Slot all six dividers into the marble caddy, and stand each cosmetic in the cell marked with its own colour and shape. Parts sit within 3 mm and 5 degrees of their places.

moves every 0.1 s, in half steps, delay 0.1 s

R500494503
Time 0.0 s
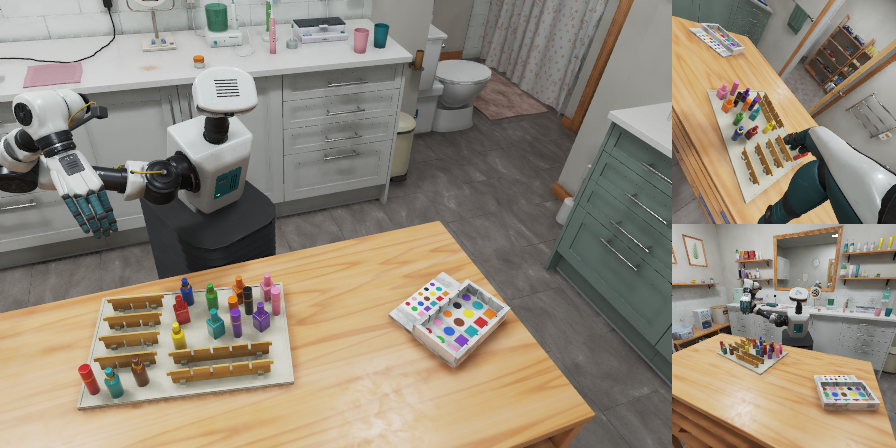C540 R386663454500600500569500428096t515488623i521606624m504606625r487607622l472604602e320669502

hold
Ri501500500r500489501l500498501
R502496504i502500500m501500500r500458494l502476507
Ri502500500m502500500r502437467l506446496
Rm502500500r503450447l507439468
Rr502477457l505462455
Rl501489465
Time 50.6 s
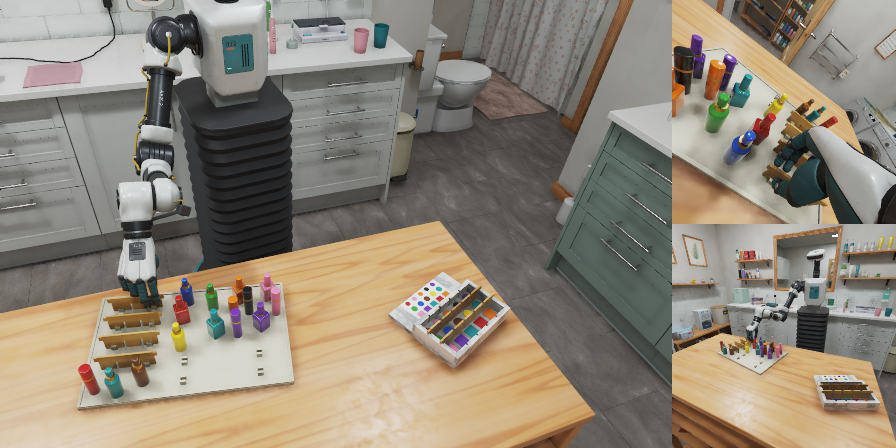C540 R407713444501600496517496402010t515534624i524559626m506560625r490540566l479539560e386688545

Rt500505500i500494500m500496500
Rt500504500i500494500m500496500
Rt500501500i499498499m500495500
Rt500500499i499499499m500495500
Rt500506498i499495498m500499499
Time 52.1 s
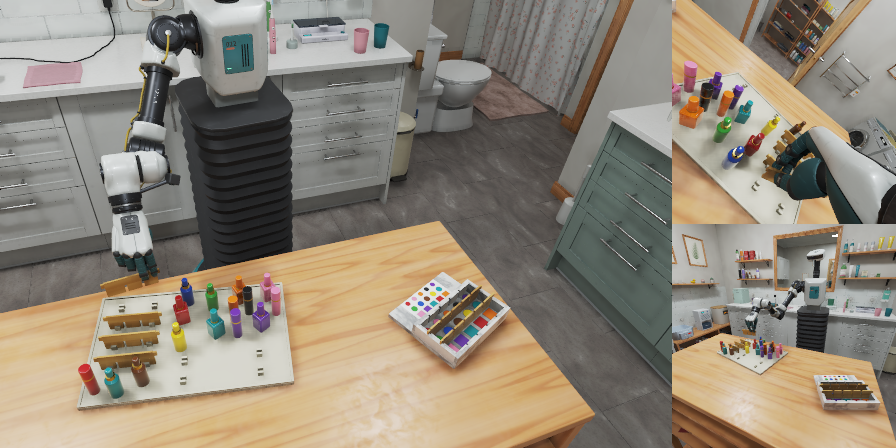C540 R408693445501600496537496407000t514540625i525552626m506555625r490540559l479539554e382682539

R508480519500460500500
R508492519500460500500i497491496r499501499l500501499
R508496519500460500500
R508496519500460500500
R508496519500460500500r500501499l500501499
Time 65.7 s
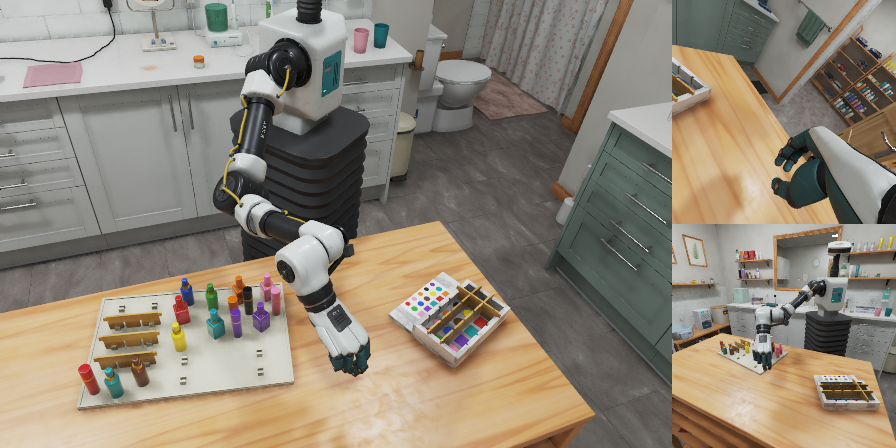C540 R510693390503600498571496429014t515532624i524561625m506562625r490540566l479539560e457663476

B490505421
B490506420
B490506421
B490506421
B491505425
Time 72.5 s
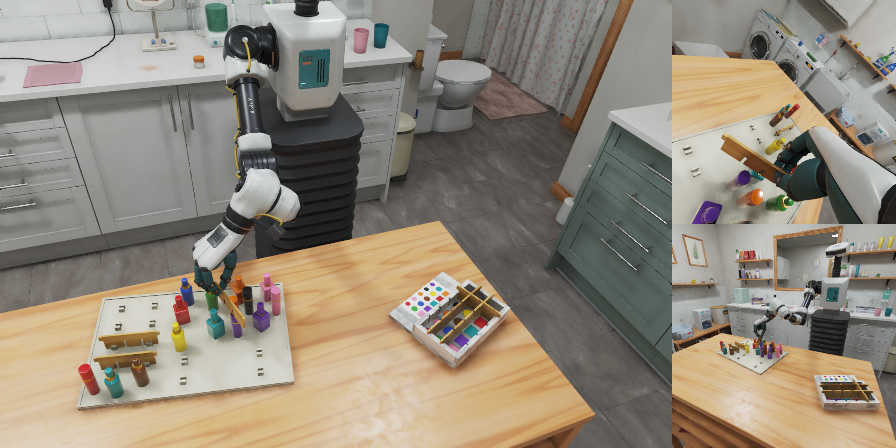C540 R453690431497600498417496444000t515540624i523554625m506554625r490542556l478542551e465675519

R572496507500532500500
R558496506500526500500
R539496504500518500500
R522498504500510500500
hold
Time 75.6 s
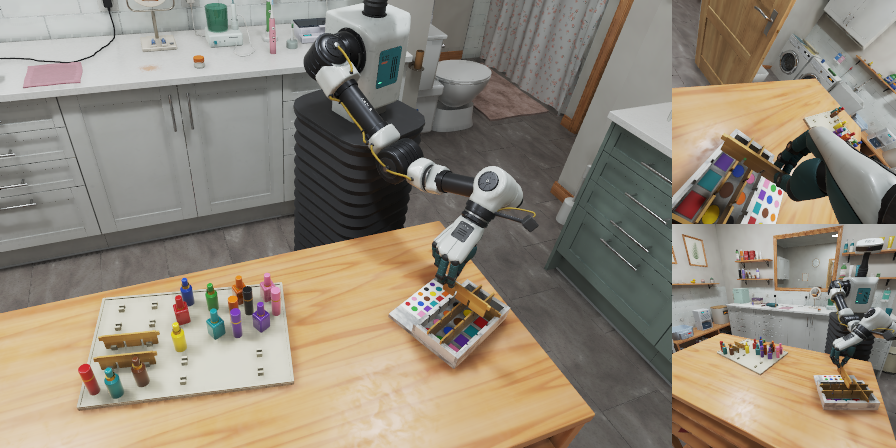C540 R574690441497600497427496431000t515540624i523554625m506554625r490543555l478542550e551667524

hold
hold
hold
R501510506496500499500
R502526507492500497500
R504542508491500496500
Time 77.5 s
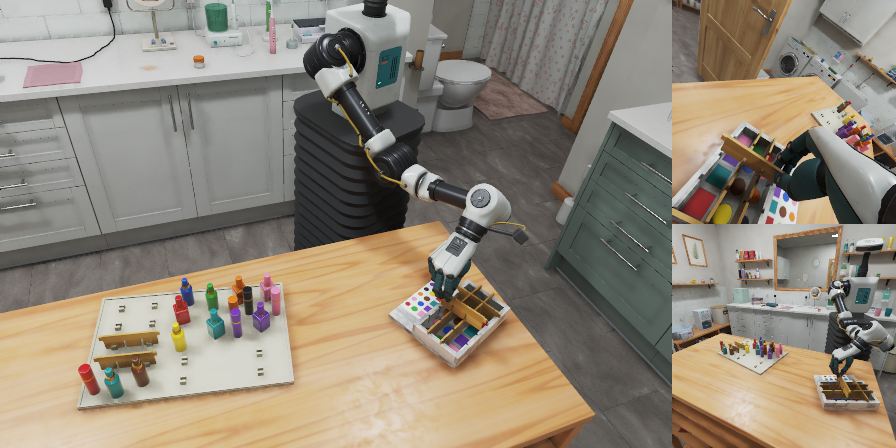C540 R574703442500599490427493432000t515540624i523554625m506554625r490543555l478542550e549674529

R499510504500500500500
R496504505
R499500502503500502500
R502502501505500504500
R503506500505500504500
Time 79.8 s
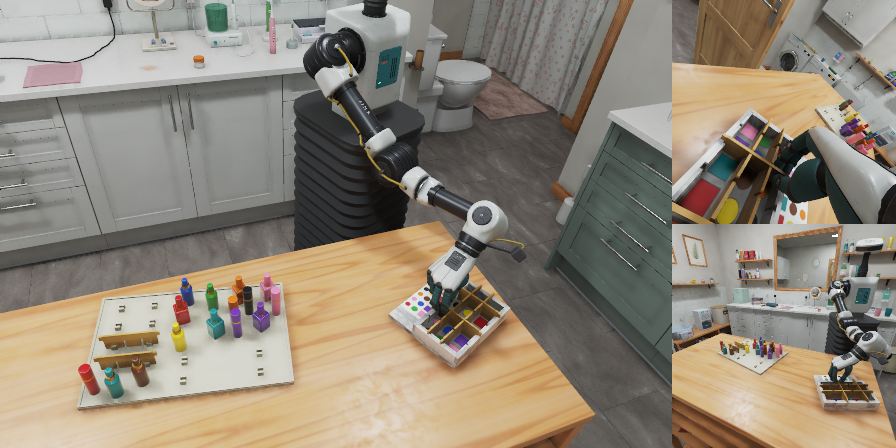C540 R575712442496600494427493432008t515535624i524558625m506558625r490543556l478542551e549673528

R490436500500488500500t500497500m500503501r500499504l500498504
R476418495500480500500r500497504l501498506
R456422485500470500500r500499505
R438440476502464501500l501500504
R424464471502462501500r500501503l500500502
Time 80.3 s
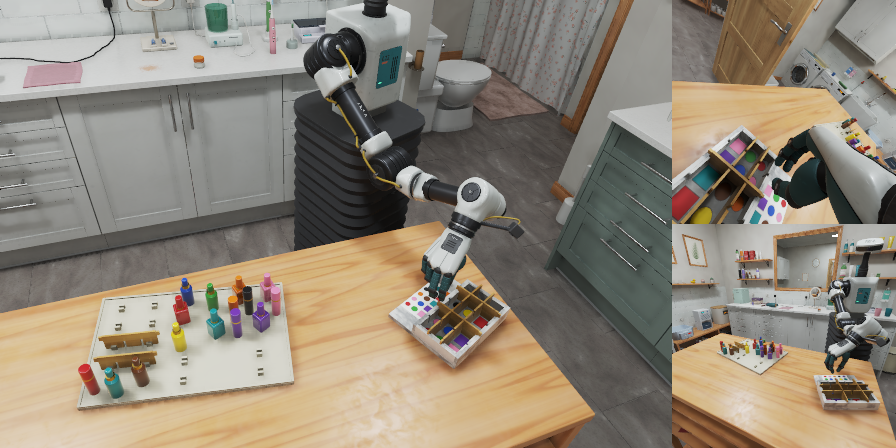C540 R568697439497600494440493420014t515532624i524562625m506562625r490540563l479539558e546675528

R420480467502462501500r500500502
R418492469502462501500r500500501
R418494469500460500500
R416494469500460500500
R414496468500462500500
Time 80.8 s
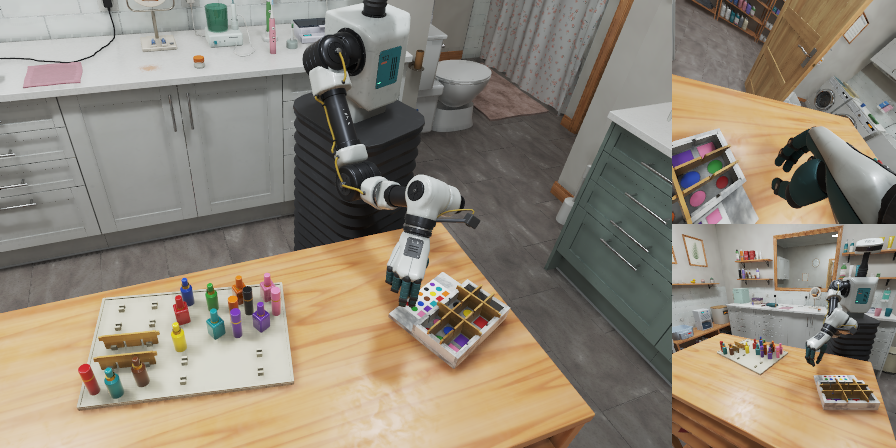C540 R548693430499600494471494404014t515532624i524562625m506562625r490540566l478539559e526682522

R415496467500462500500
R417496468502462501500
R417494468502460501500
R417496468501460498500
R418496469501462498500
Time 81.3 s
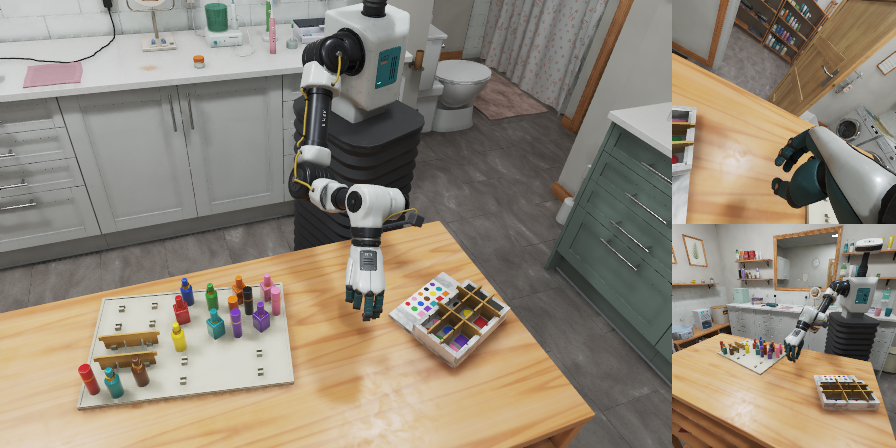C540 R526693421500600495506495400014t515532624i524562625m506562625r490540566l478539559e495680515

R418496469501462498500
R426496472500466500500
R435496477500470500500
R453496483500478500500
R470496487500486500500
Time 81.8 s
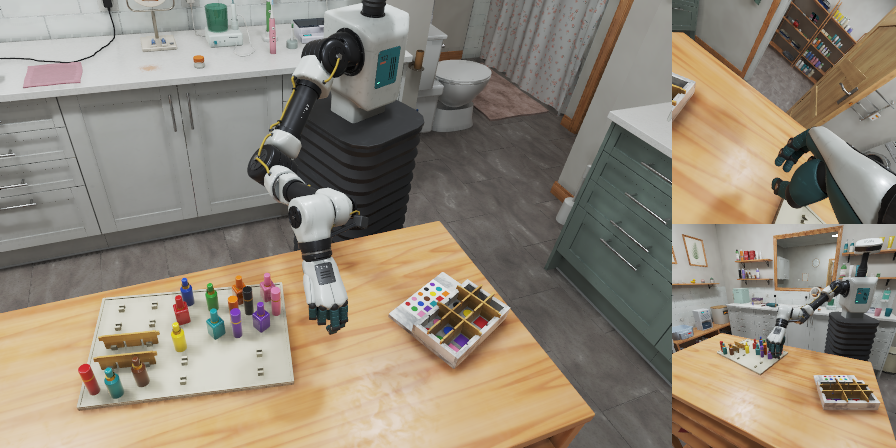C540 R506693413501600496537496407014t515532624i524562625m506562625r490540566l478539559e470666511

R488496496
R497496500500498500500
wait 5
R502496504
hold
hold
hold
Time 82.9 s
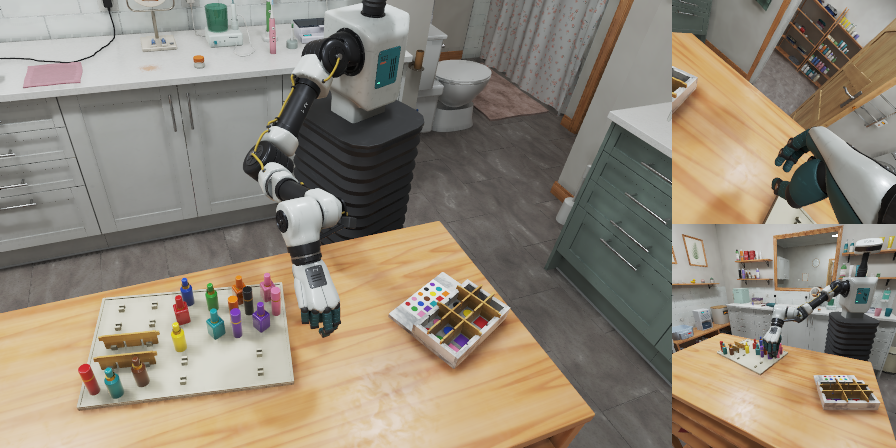C540 R504693412501600496540496408014t515532624i524562625m506562625r490540566l478539559e469665510

B499499499
B497494495
B495488490
B492481485
B488476481
B486471477
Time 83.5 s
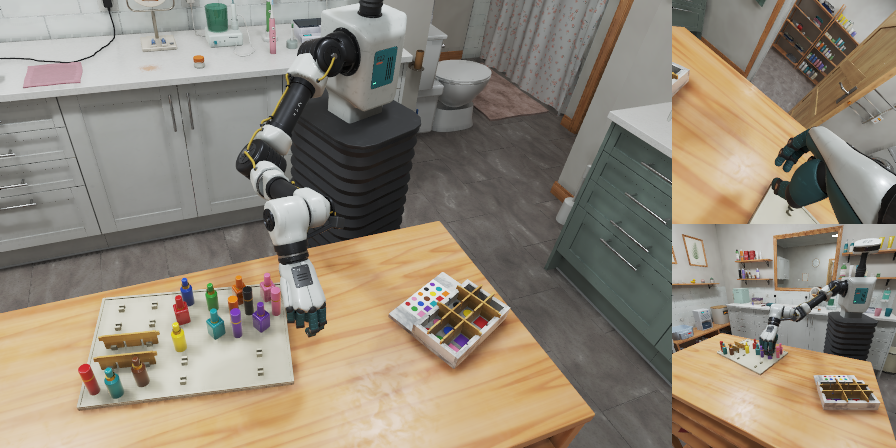C540 R492693411501600496536496407014t515532624i524562625m506562625r490540566l478539559e457665511

B485468474
B483465471
B482465471
B482465471
B483465471
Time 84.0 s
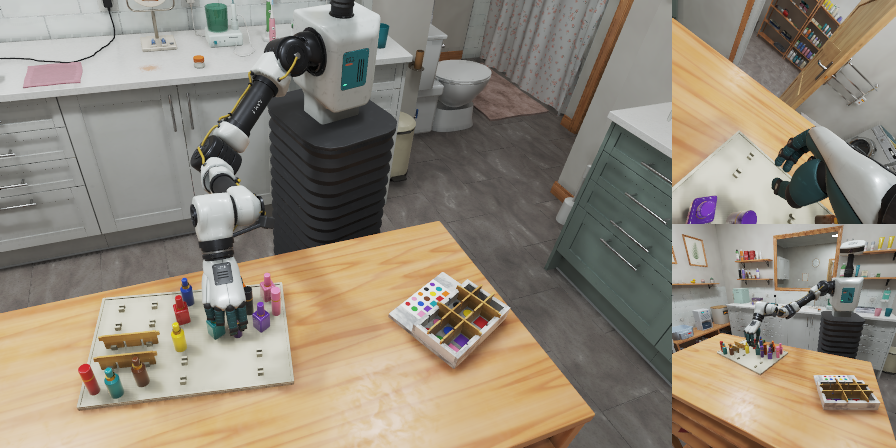C540 R456694412501600496528496404014t515532624i524562625m506562625r490540566l478539559e434665514

B485468473
B486471476
B488475480
B490480484
B494486488
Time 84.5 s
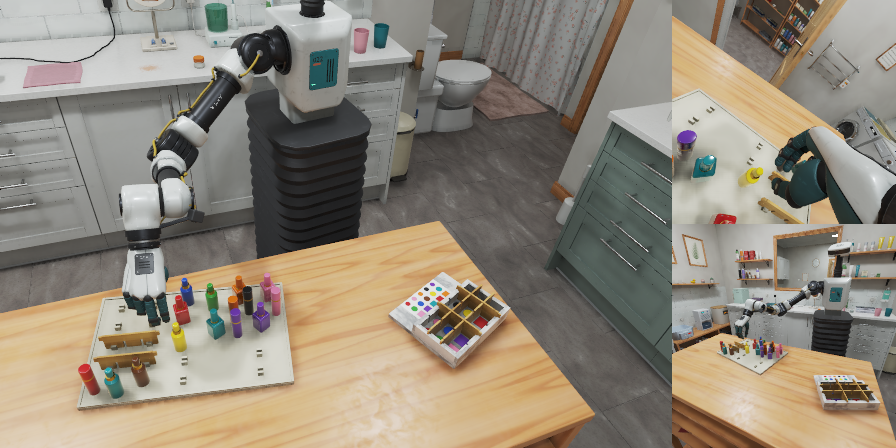C540 R420693416501600496519496402014t515532624i524562625m506562625r490540566l478539559e408665520

B497493493
hold
hold
hold
hold
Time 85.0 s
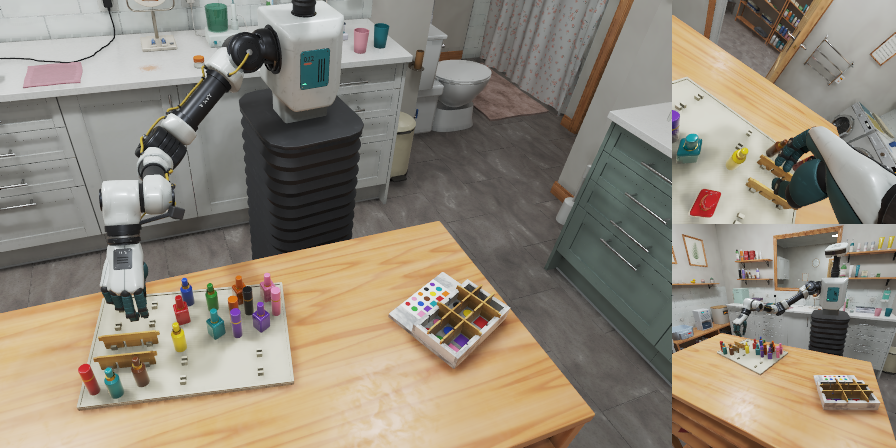C540 R413693418500600496516496401014t515532624i524562625m506562625r490540566l478539559e402665522

hold
hold
hold
hold
hold
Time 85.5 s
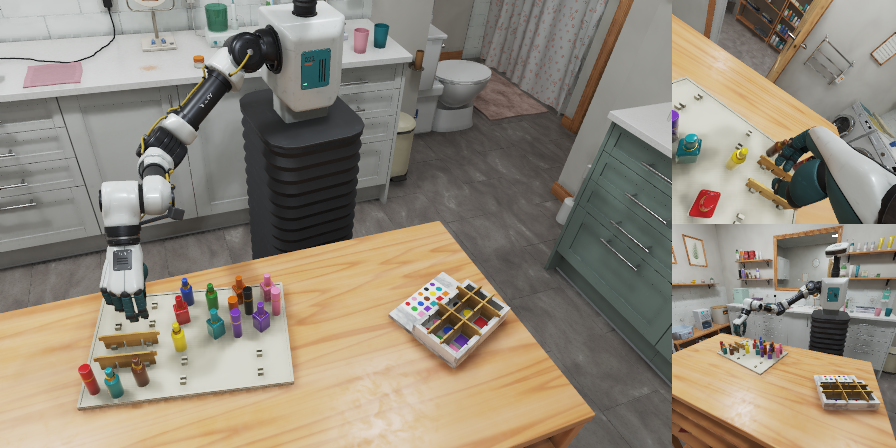C540 R412694418500600496516496401014t515532624i524562625m506562625r490540566l478539559e402665522

hold
hold
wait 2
R499510504
R499528504
R499552504
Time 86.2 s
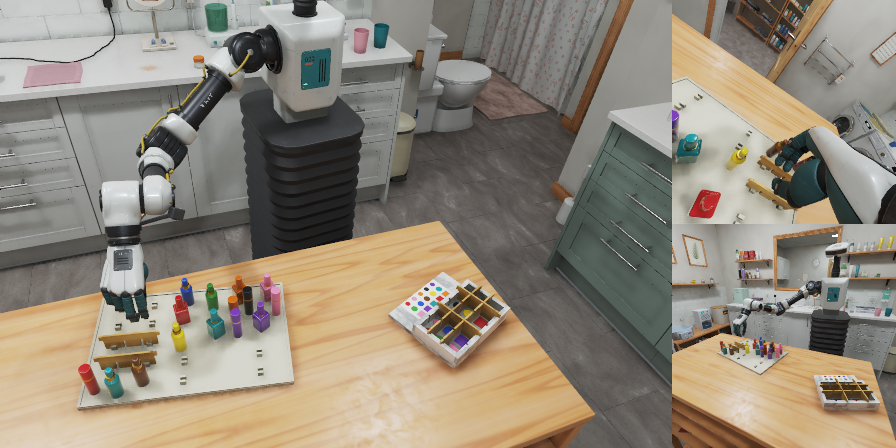C540 R412694418500600496516496401014t515532624i524562625m506562625r490540566l478539559e402665522

R499568504
R500566503
R500554503
R500536503
R502522504
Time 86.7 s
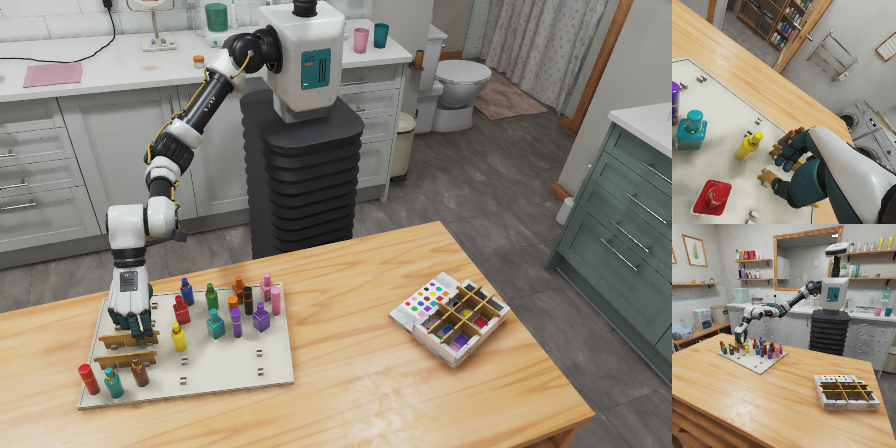C540 R412710418500600496516496401014t515532624i524562625m506562625r490540566l478539559e405671524

hold
hold
R502496501
hold
hold
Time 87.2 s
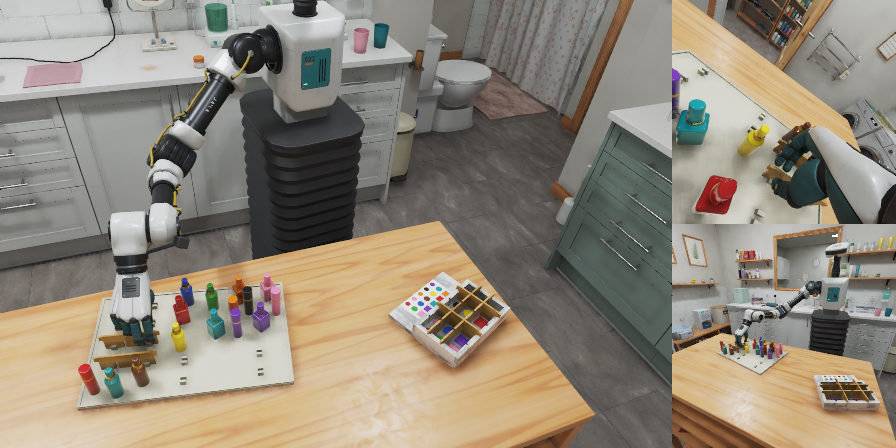C540 R412713418500600496516496401014t515532624i524562625m506562625r490540566l478539559e406672524

Rt500505500i500495500m500495500
hold
Rt500505500i500495500m500494500
Rt500505500i500495500m500494500
Rt500505500i500495500m500495500
Rt500501500i500494500m500499500
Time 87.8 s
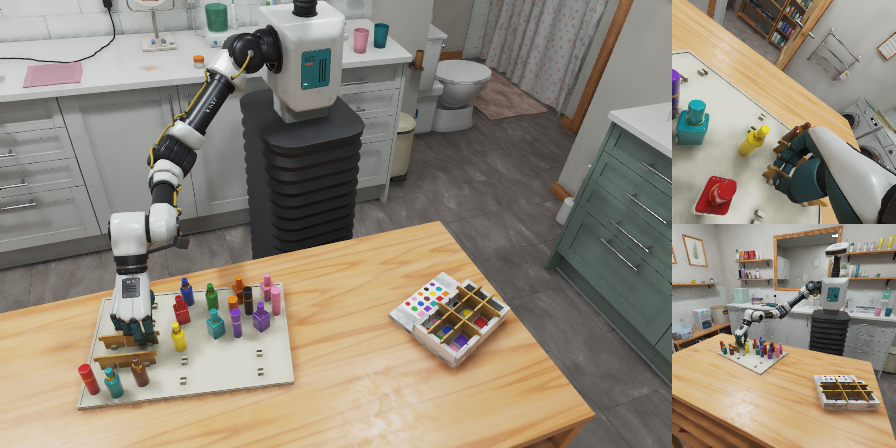C540 R412713418500600496516496401003t515538625i524556626m506555626r490540566l478539559e406672524

Rt501506498i499498499m500497498
Rt501512495i498496497m500494496r500500498l500501498
Rt502518493i498495497m500492496r500500497l501500497
Rt502516494i499493497l501501497
R502486504500498500500m499492496r500500497l501501498
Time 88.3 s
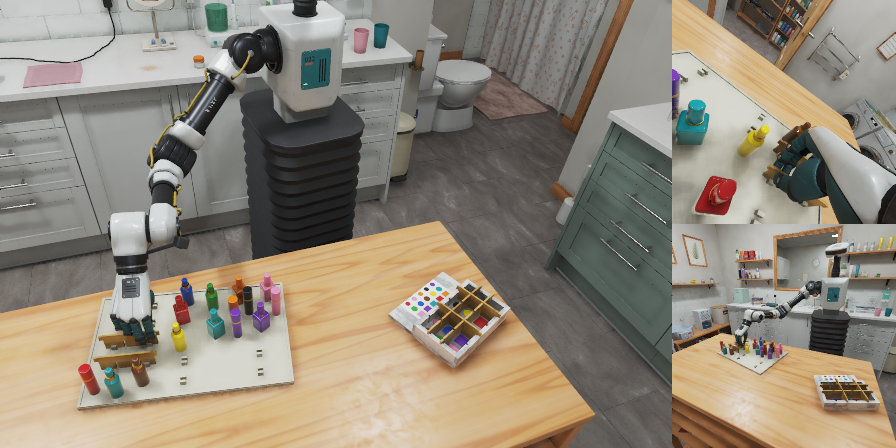C540 R412713418500600496516496401000t515539624i523554625m507554625r490540564l479539557e406672524

R502472504500496500500r500500497l501501498
R502446504500492500500i498493497l500500498
R506418505500484500500r500500497l500500498
R518404509500474500500
R531412516500466500500r500501497l500501498
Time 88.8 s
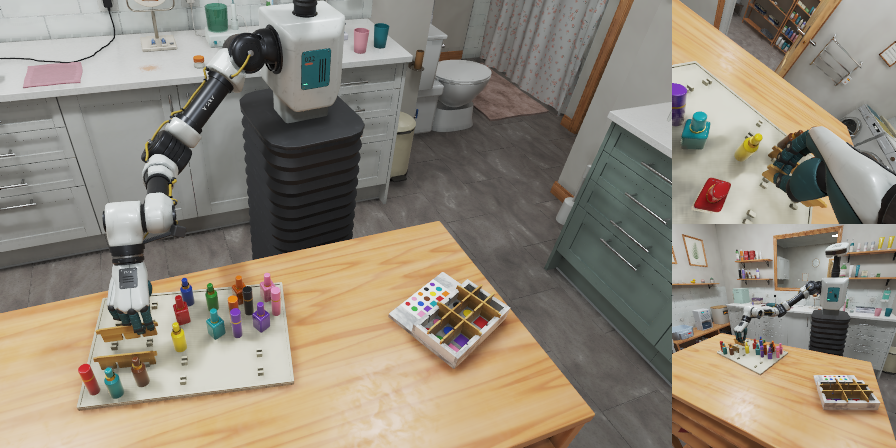C540 R413701419501600496525496403000t515540624i524554625m506554625r491540559l479540554e401666523

R540434520500462500500
R546462522500460500500
R552480524501460498500r499501499l500501499
R554490525501460498500
R555494526500460500500
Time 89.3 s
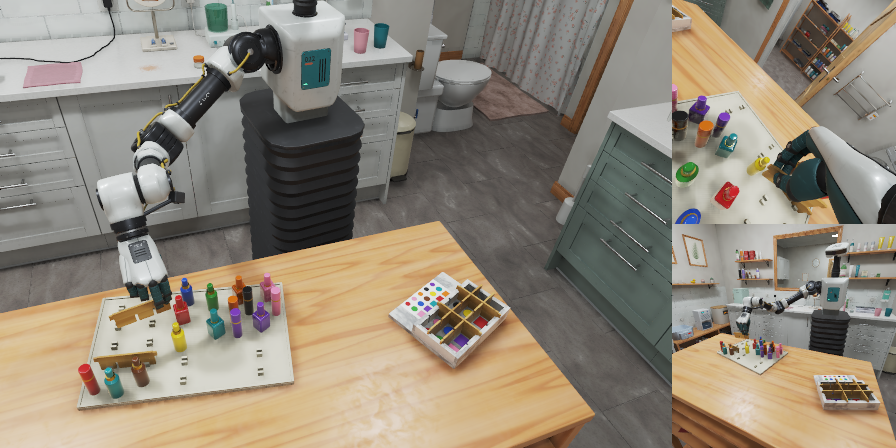C540 R422690423502600497553496415000t515540624i524554625m506554625r490541557l479541552e400662521

R555496526500460500500r500502499l500500499
R556496525500460500500
R555496523501460498500
R555498523501458498500
R554496525500460500500
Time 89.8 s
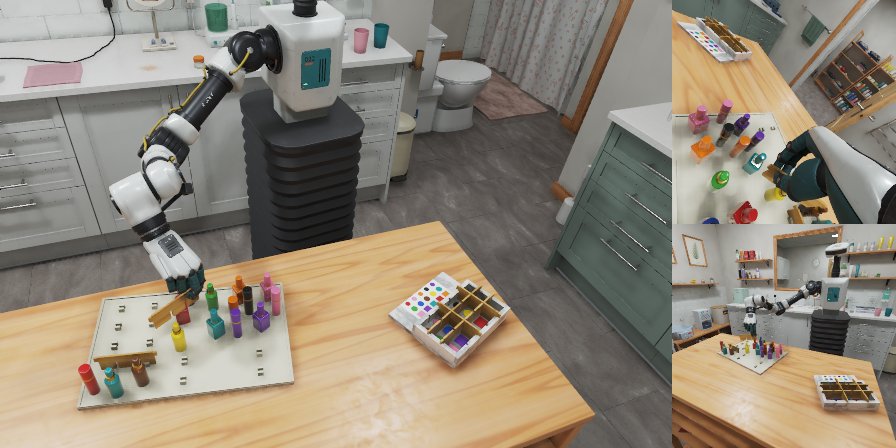C540 R438690429503600498581496442000t515540624i524554625m506554625r490543556l478542551e406665518

R555496526500460500500
R554496525500460500500
R554496525500460500500
R554496525500460500500
R552496524500462500500
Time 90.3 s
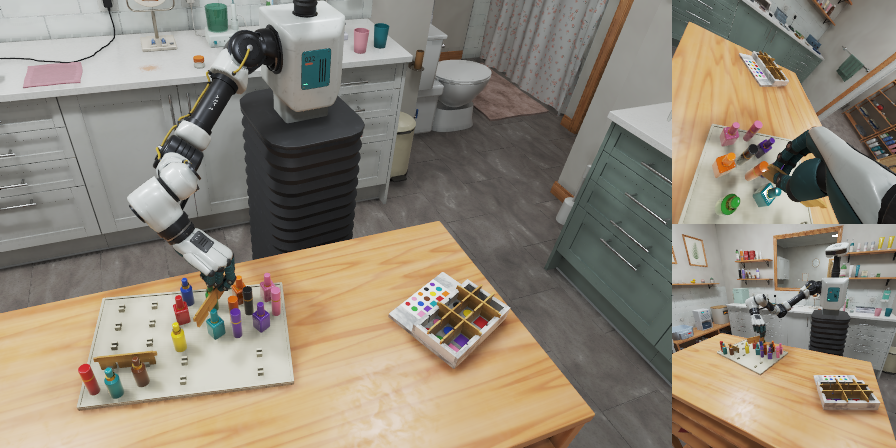C540 R452690435503600499597496475000t515540624i524554625m506554625r490543556l478542551e417667513

R548496523500464500500
R538496519500472500500
R525496514500482500500
R516496509500488500500
hold
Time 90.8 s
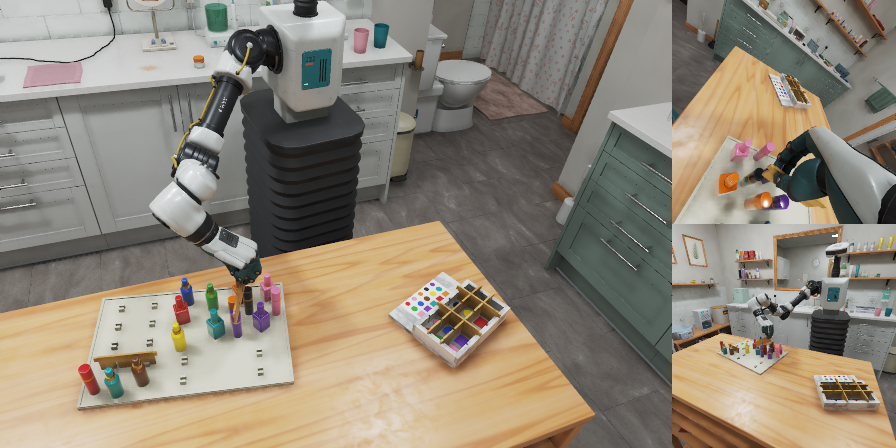C540 R461690439504600499600496499000t515540624i524554625m506554625r490543556l478542551e424668510

hold
hold
hold
hold
B501500506
B502499517
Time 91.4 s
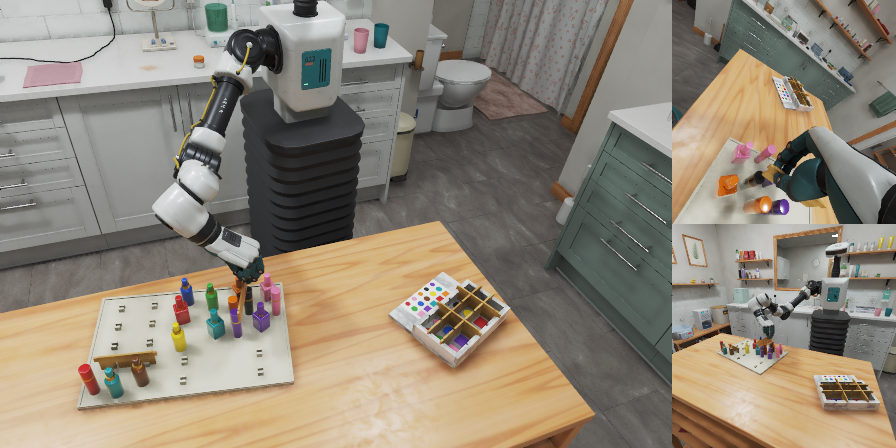C540 R462690439504600500600496501000t515540624i524554625m506554625r490543556l478542551e425668510

B504498529
B505497540
B507496550
B508496559
B509496567
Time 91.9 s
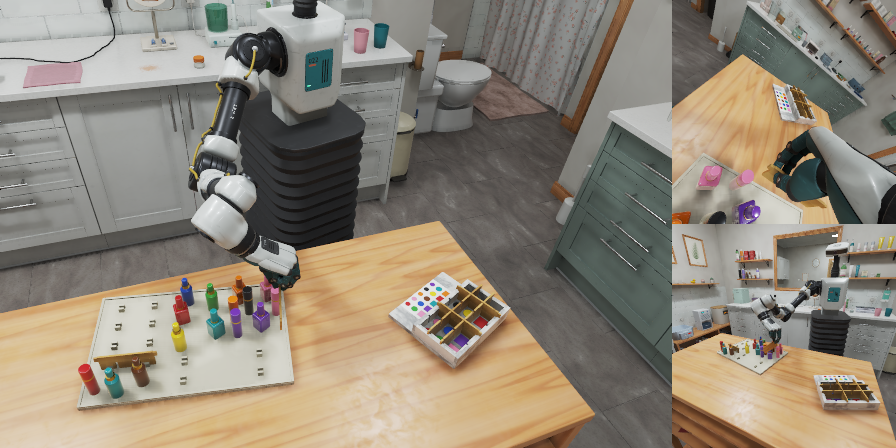C540 R484690434504600500599496515000t515540624i524554625m506554625r490543556l478542551e436668501

B510495573
B511495576
B511495578
B511495579
B510495576
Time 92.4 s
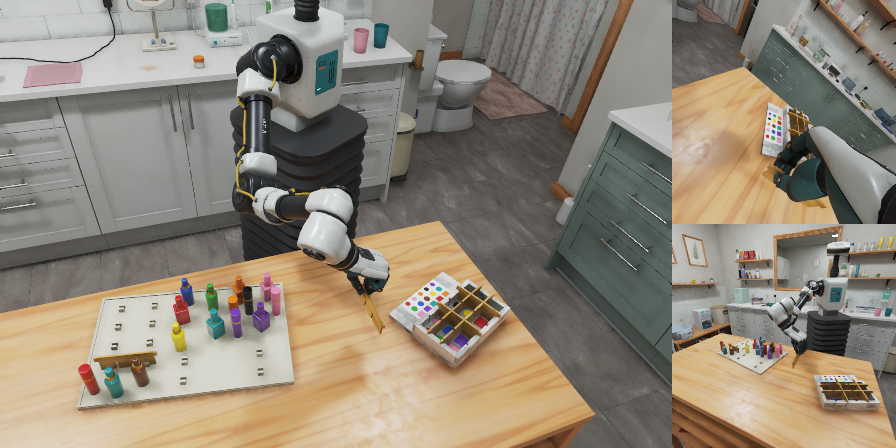C540 R535690434503600501589496545000t515540624i524554625m506554625r490543556l478542551e472668482

B510496572
B509496566
B508496559
B506496549
B505497539
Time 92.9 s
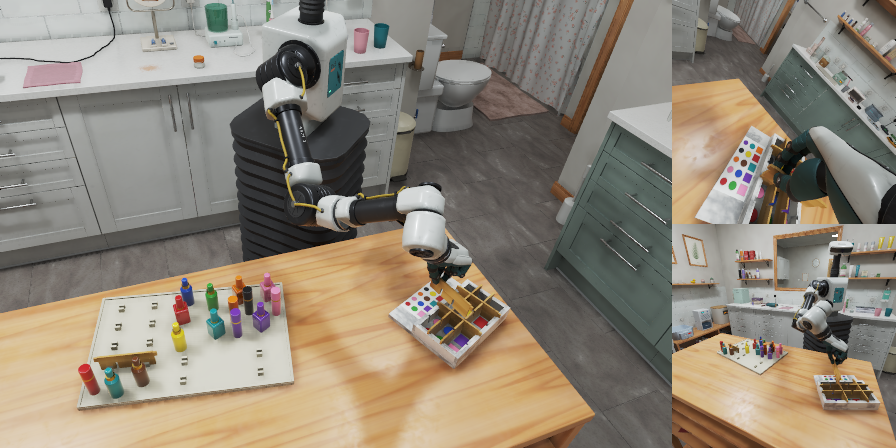C540 R572690445503600502576497564000t515540624i524554625m506554625r490543556l478542551e499668476

B504498528
B503499517
hold
hold
hold
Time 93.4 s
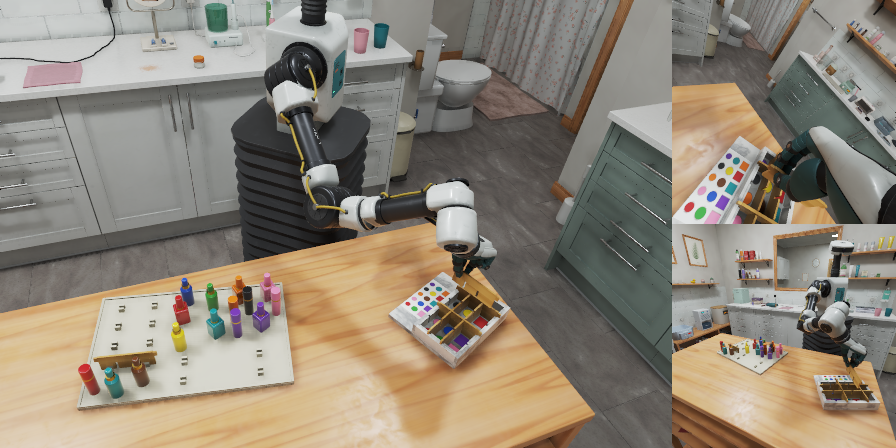C540 R581690448503600502573497569000t515540624i524554625m506554625r490543556l478542551e506668476

hold
hold
hold
hold
hold
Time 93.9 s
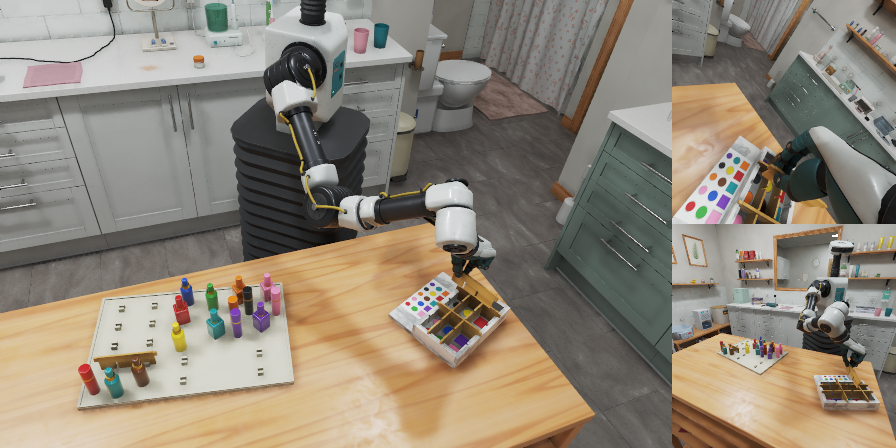C540 R581690448503600502573496569000t515540624i524554625m506554625r490543556l478542551e506668476

hold
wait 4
R502508501495498496500
R503522502493498492500
R505540504493498490500
R502548504492498491500
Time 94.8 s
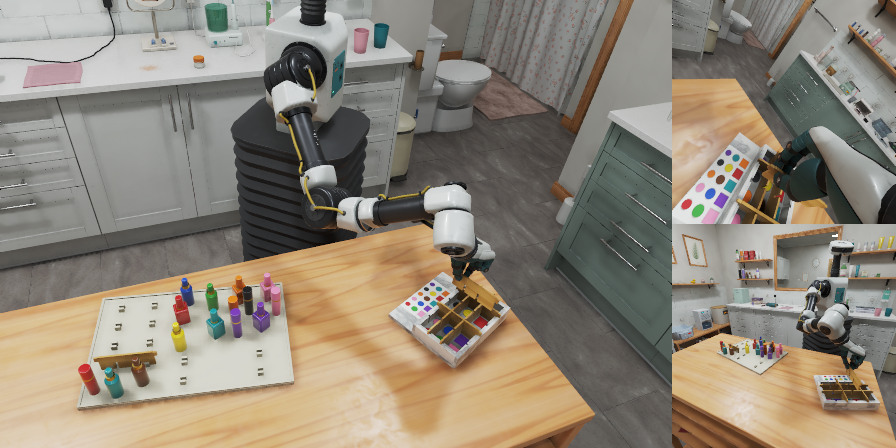C540 R582693448506600499572496569000t515540624i524554625m506554625r490543556l478542551e505669476

R499540504495498494500
R498524503496498495500
R499510502
hold
hold
